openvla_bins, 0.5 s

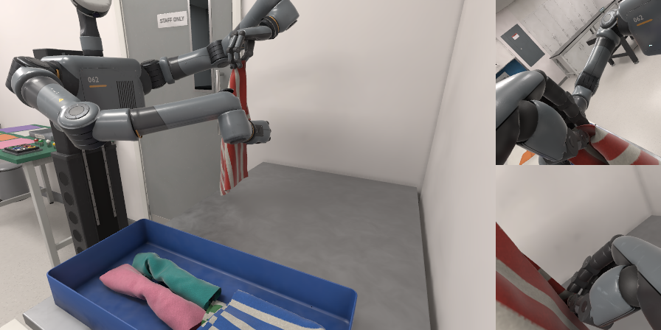R 9 -107 899, -29 7 95, 95 -11 29, 0, tips 17 43 121, 24 56 124, 6 56 123, -13 52 121. L -33 -303 825, -29 95 14, 80 16 58, 0, tips 16 -42 122, 24 -56 124, 6 -58 124, -13 -52 121. Base. Camera 1260, 0 -95 -32

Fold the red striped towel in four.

133 127 114 113 127 120 0 128 128 128 128 128 128 128 128 128 128 128 128 126 127 131 128 130 127 1 128 128 128 128 128 128 128 128 128 128 128 128 128 128 128
